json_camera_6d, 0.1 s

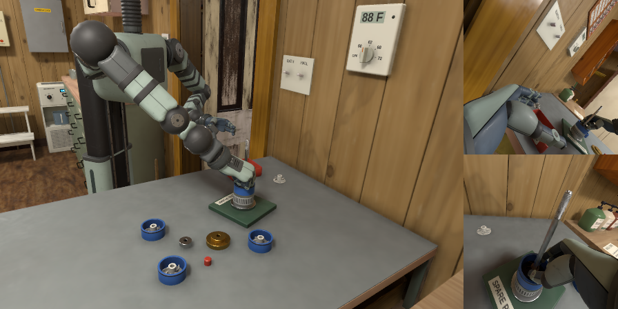R 34 80 847, 10 63 77, 96 15 -25, 4, tips 13 27 104, 13 51 105, 5 37 57, -8 34 51. L -40 -99 1157, 8 40 -91, -100 0 -9, 80, tips 12 7 104, 18 -86 105, 3 -85 105, -10 -86 102. Base. Camera 470, 4 -93 -37
{"right": {"position": [0.034, 0.080, 0.847], "rotation": [0.268, -0.762, 0.589, 0.958, 0.145, -0.248], "gripper": 0.004, "thumb": [0.013, 0.027, 0.104], "index": [0.013, 0.051, 0.105], "middle": [0.005, 0.037, 0.057], "ring": [-0.008, 0.034, 0.051]}, "left": {"position": [-0.040, -0.099, 1.157], "rotation": [0.037, -0.918, -0.395, -0.996, -0.001, -0.090], "gripper": 0.080, "thumb": [0.012, 0.007, 0.104], "index": [0.018, -0.086, 0.105], "middle": [0.003, -0.085, 0.105], "ring": [-0.010, -0.086, 0.102]}, "base": [0.000, 0.000, 0.000]}

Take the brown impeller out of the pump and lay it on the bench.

{"right": {"position": [0.035, 0.076, 0.845], "rotation": [0.268, -0.762, 0.589, 0.958, 0.145, -0.248], "gripper": 0.000, "thumb": [0.013, 0.033, 0.102], "index": [0.014, 0.046, 0.104], "middle": [0.005, 0.037, 0.055], "ring": [-0.008, 0.035, 0.049]}, "left": {"position": [-0.040, -0.099, 1.157], "rotation": [0.037, -0.918, -0.395, -0.996, -0.001, -0.090], "gripper": 0.079, "thumb": [0.013, 0.007, 0.105], "index": [0.018, -0.085, 0.106], "middle": [0.003, -0.086, 0.105], "ring": [-0.010, -0.086, 0.102]}, "base": [0.000, 0.000, 0.000]}
